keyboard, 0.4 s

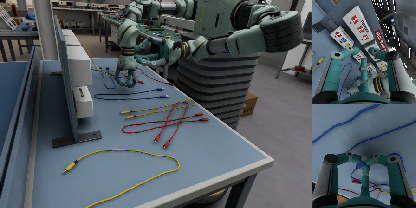R -109 358 859, -1 100 0, -75 0 66, 9, tips 0 -16 132, 8 7 130, -7 9 130. L -48 168 695, -95 10 -30, -10 -99 -3, 26, tips 0 21 147, 18 -11 147, -19 -11 147. Base. Camera 384, 4 46 89, 100 -8 0

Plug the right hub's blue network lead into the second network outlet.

R> a18 r82 w20 k1 e13 j2 x9 L> a26 w83
